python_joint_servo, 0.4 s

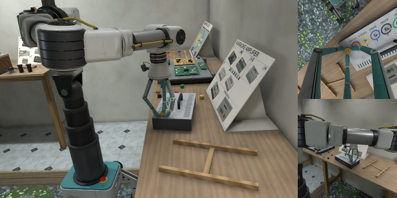R joints 87 55 -92 110 -95 85 -147, 458 -194 71, 0 0 -100, 93 38 0, 28, tips 0 -21 199, 17 10 199, -17 10 200. Torso joints 337. Base. Camera 549 -999 471, -16 91 -38, 99 13 -9
arm.servo_j([1.522, 0.961, -1.608, 1.914, -1.666, 1.482, -2.571])
arm.gripper.move(0.028)
arm.move_thumb(0.000, -0.021, 0.199)
arm.move_index(0.017, 0.010, 0.199)
arm.move_middle(-0.017, 0.010, 0.200)
torso.move(0.337)
base.move(0.000, 0.000, 0.000)

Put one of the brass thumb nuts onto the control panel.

arm.servo_j([1.514, 0.959, -1.612, 1.909, -1.673, 1.475, -2.573])
arm.gripper.move(0.005)
arm.move_thumb(0.000, -0.005, 0.194)
arm.move_index(-0.003, -0.001, 0.192)
arm.move_middle(0.004, -0.002, 0.192)
